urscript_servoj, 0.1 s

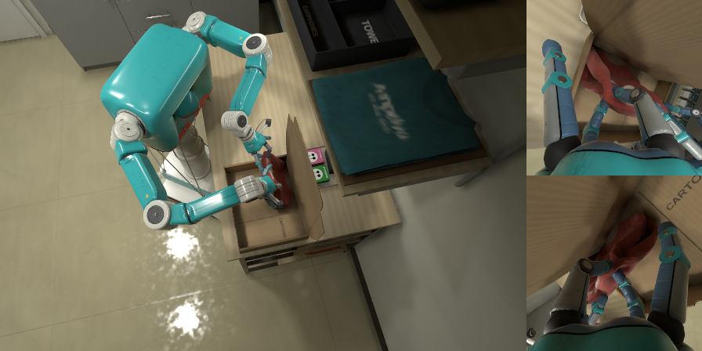R joints 71 55 -46 85 -84 77 16, 574 -196 166, 21 50 -84, -86 -33 -40, 1, tips 0 -10 122, 76 0 122, 0 4 118, -76 0 122. L joints 110 12 -81 78 -107 85 109, 503 -90 167, 54 4 -84, 80 29 53, 2, tips 0 5 123, 85 0 118, 0 -11 120, -75 0 122. Torso joints 361. Base. Camera 705 -587 1226, -16 36 -92, 92 40 0
servoj([1.2476, 0.9621, -0.7943, 1.4918, -1.4617, 1.3486, 0.2865]) # right
rq_move(252) # right
set_thumb([0.000, -0.010, 0.122]) # right
set_index([0.076, 0.000, 0.122]) # right
set_middle([0.000, 0.004, 0.118]) # right
set_ring([-0.076, 0.000, 0.122]) # right
servoj([1.9235, 0.2089, -1.4198, 1.3685, -1.8641, 1.4788, 1.8973]) # left
rq_move(250) # left
set_thumb([0.000, 0.005, 0.123]) # left
set_index([0.085, 0.000, 0.118]) # left
set_middle([0.000, -0.011, 0.120]) # left
set_ring([-0.075, 0.000, 0.122]) # left
set_torso([0.361])
set_base([0.000, 0.000, 0.0000])

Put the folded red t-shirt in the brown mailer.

servoj([1.2303, 0.9780, -0.8020, 1.5199, -1.4629, 1.3546, 0.3031]) # right
rq_move(255) # right
set_thumb([0.000, 0.010, 0.108]) # right
set_index([0.075, 0.000, 0.122]) # right
set_middle([0.000, -0.017, 0.101]) # right
servoj([1.9203, 0.1978, -1.4294, 1.3726, -1.8448, 1.4629, 1.9152]) # left
rq_move(255) # left
set_thumb([0.000, -0.017, 0.106]) # left
set_middle([0.000, 0.016, 0.100]) # left
set_base([0.000, 0.000, 0.0001])
